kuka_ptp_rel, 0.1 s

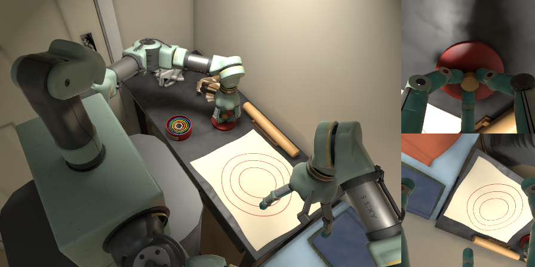R joints 100 52 -78 124 -120 128 119, 387 -234 1092, 0 0 -100, 0 100 0, 142, tips 0 -82 147, 71 41 147, -71 41 147. L joints 68 38 -75 93 -144 112 82, 523 213 866, 0 0 -100, 40 92 0, 18, tips 0 19 145, 14 -8 144, -14 -8 144. Torso joints 390. Base. Camera 32 -342 1732, 34 50 -80, 84 -55 2

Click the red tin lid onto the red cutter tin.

L: PTP_REL {A1 0.55, A2 0.13, A3 -0.03, A4 0.52, A5 0.17, A6 0.60, A7 0.10}
L: GRIP(3.1)
